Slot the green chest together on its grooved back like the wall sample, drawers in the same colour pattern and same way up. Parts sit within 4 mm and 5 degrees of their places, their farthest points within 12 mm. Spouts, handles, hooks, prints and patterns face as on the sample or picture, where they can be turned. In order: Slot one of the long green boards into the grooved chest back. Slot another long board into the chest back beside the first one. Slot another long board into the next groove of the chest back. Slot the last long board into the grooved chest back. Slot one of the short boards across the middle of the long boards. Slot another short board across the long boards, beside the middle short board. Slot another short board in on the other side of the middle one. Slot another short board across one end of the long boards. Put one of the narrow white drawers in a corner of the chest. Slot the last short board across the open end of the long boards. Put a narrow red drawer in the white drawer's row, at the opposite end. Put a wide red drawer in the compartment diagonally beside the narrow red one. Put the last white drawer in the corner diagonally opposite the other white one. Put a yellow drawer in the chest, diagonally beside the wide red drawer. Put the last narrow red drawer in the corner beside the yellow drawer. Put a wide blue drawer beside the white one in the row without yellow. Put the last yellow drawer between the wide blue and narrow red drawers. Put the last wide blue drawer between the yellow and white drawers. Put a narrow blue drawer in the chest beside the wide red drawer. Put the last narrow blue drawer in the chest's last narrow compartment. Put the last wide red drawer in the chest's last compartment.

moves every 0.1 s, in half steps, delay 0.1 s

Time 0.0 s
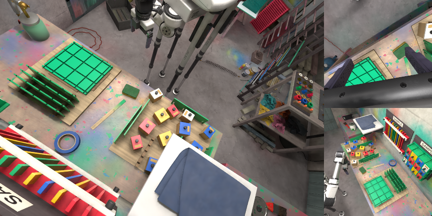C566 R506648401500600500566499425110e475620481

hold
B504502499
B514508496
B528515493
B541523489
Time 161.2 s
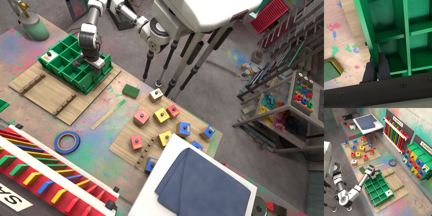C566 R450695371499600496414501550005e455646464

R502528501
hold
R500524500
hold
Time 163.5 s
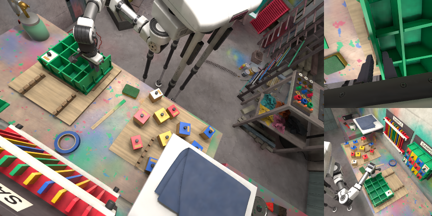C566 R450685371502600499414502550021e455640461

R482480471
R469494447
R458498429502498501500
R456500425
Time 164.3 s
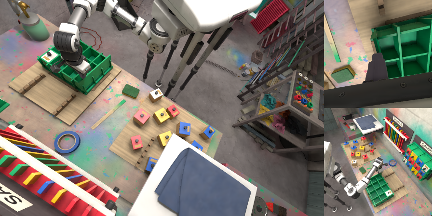C566 R439679352501600500413501550000e449636441

R498520496
R500528500
R500528500
R499522502
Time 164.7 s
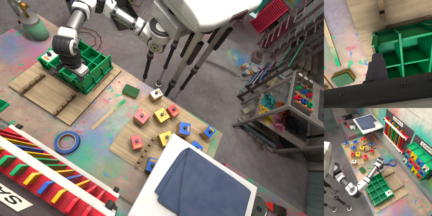C566 R438682350501600499413501550000e448637440

hold
R499518502
hold
hold
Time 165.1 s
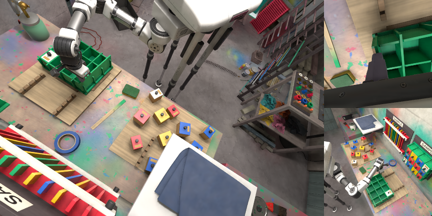C566 R438684350500600499413501550000e448638440

hold
R499518502
R499524502
R500530500
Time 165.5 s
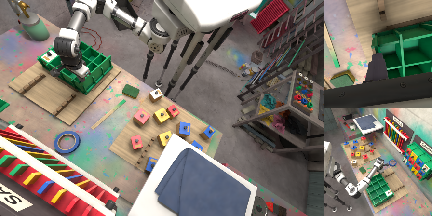C566 R438684351500600499413501550000e448638440

R500532500
R500524500
R501506503
hold
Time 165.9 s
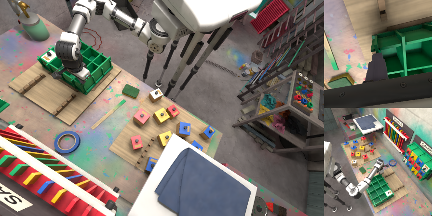C566 R438688350500600499413501550000e447640440

hold
R501508503
R501512503
R501504503
R503496506
R511490520
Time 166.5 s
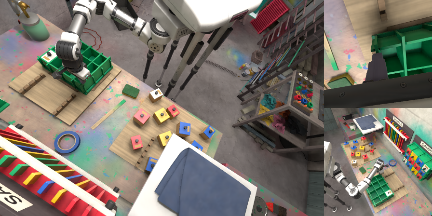C566 R438688350500600499413501550000e447640440

R523486539e511500537
R537488563e519502562
R547496578e528504579
R545500577e532502577
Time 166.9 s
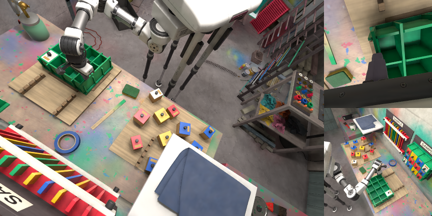C566 R442686358500600500413501550000e449640447

R539504564e528506563
R523514539e517510538
R512526519e506514517
R502530504
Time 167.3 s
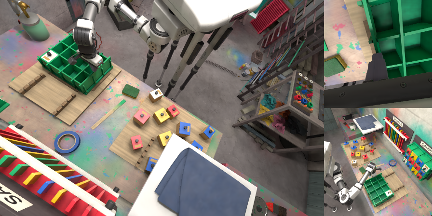C566 R449687370500600499413500550000e455641460

R501528503
R501520503
hold
hold
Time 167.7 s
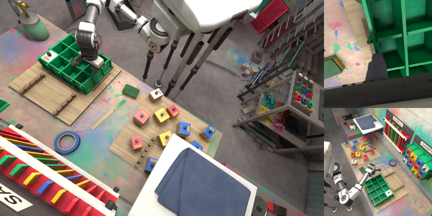C566 R450691371500600499413501550000e455643461

R499514502
R499518502
R499524502503500499500
R499528502
hold
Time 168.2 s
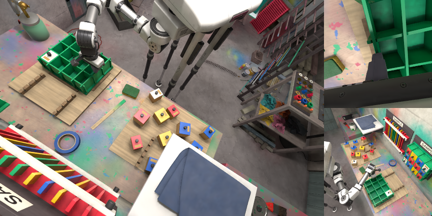C566 R450691371500600499413500550000e455643461

hold
R499518502
R497508501
R493496496
R485486489
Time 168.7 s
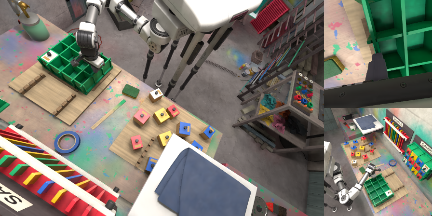C566 R450691371500600500413500550000e455643461

R464484474
R447490460
R438502452
R440508453
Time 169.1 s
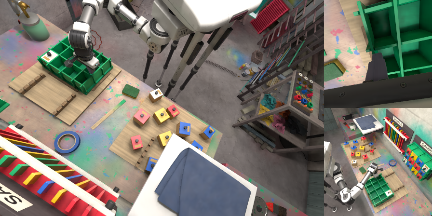C566 R444689367501600500413500550000e452642456

R452518460
R462524466
R475522471
R482512475
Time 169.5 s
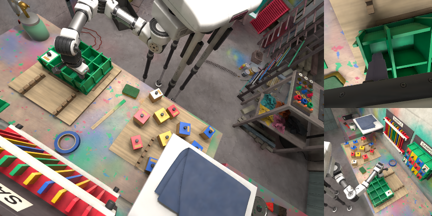C566 R434692358501600500413501550000e448643447

R490504482
R492500486
R495500492
hold
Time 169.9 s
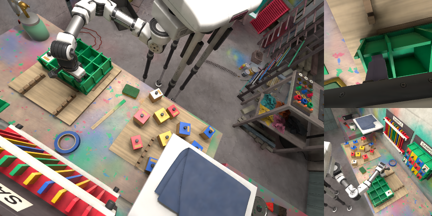C566 R431694354501600500413500550000e447644443

hold
R498500496
hold
hold
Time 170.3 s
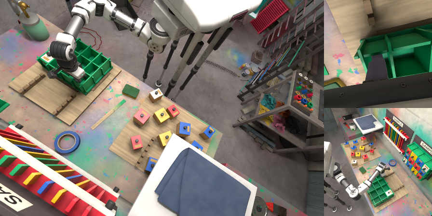C566 R431693354501600500413500550000e447644442

R499500497497500501500
R500500500
R501496503
R501488503
R503478499
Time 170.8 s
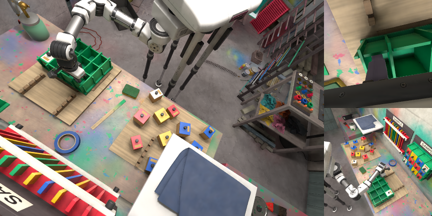C566 R431693354501600500413501550000e447644443

R514474488500496500500
R531478472500490500536
R553486450500484500500
R570494432500480500500
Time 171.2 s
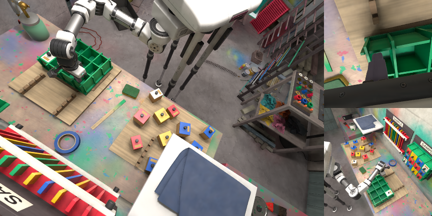C566 R433689352501600500412501547000e447641441

R583498421500476500500
R588500417500474500500
R588498417500474500500e492500414
R588498417500476500500
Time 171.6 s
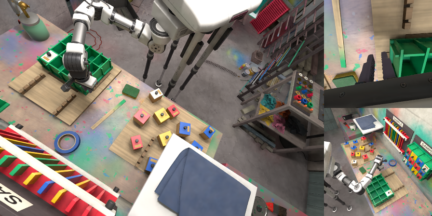C566 R449688337500600500406500533023e445640428

R586498416500476500500
R588498417498474499500
R587498419498474499500
R587498419500474500500
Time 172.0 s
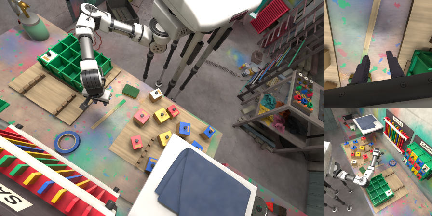C566 R466688321500600500401500516036e445639409

R586498416500474500500
R586498416500474500500
R587498419498476499500
R587498419498476499500
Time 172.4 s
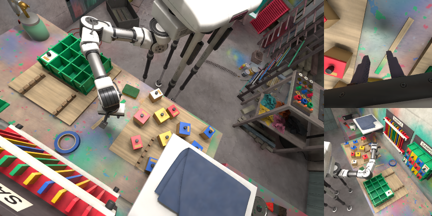C566 R484687305500600500400501498036e450638389

R587500419498476499500
R585500418500474500500
R579498426500476500500
R570498437500480500500
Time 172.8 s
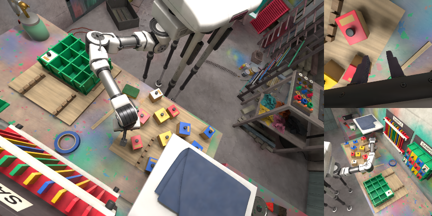C566 R501687289501600500402501481036e460638369

R550500455497486501500
R532502470497490501500
R514500485
hold
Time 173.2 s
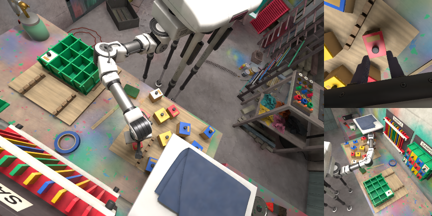C566 R512687279500600500404500470036e469639358

R500500500
hold
hold
R502508501
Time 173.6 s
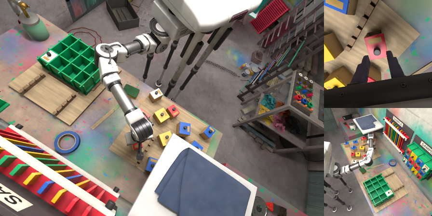C566 R513687278500600500405500470036e470639358

R502518501
R502536501
R500546500501500498500
R501540498
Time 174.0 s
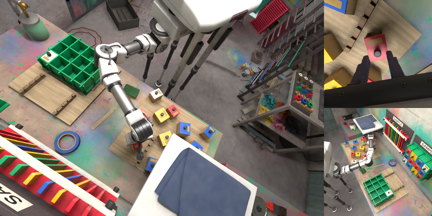C566 R513691278500600500405500470036e469640358

R501524498500500500464
R502512501
R502508501
R500504500
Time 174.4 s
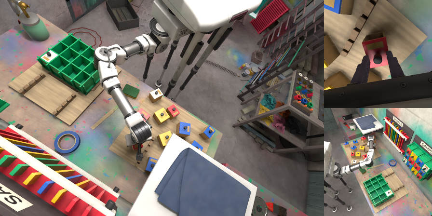C566 R513696278501600500405501470036e469643357

hold
hold
R500488500
R500474500
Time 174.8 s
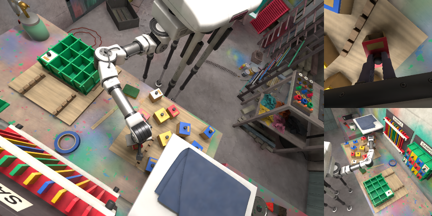C566 R513697278501600500405501470017e468643357

R499462502
R494458506500502500500
R478464522500506500500
R461472539501512498500
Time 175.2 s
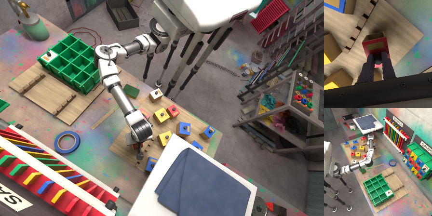C566 R513691279501600500405501470017e469640358

R440478562503518499500
R428476576504522500500e447490575
R419476582503524502500
R418476584502524501500
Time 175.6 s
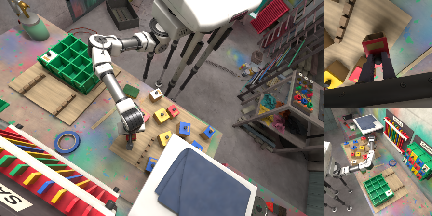C566 R502686289501600501402501481017e461637369

R417476586503524499500
R417476586504526500500
R417476586504526500500
R418478584504524500500
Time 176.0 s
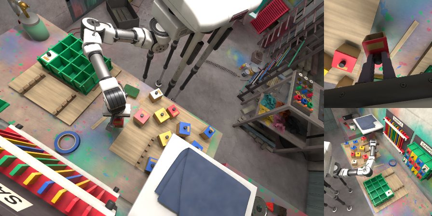C566 R486681306501600502400501498017e452635388

R418478584504524500500
R418478584504524500500
R418476584503526499500
R417476586503526499500
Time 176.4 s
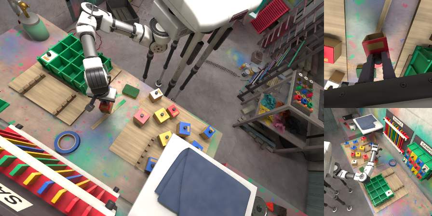C566 R469676323501600504401501515017e447633407

R417476586503524499500e499502585
R418478584503524499500
R418478584503524499500
R420480585504524500500
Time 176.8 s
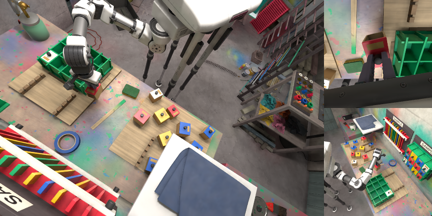C566 R453672340503600505405501532017e447633425

R426484579504522500500
R435490566503520499500
R454500547503514499500
R474508529503508499500
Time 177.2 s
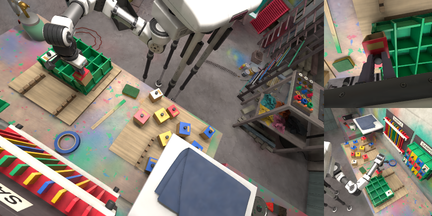C566 R438668355504600507411501546017e449632438

R488508512500504500500
R495502504
hold
hold
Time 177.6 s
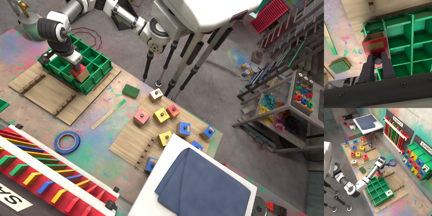C566 R434669359505600507413501550017e450633441

hold
hold
R501504498502500501500
R499508497
R499510497
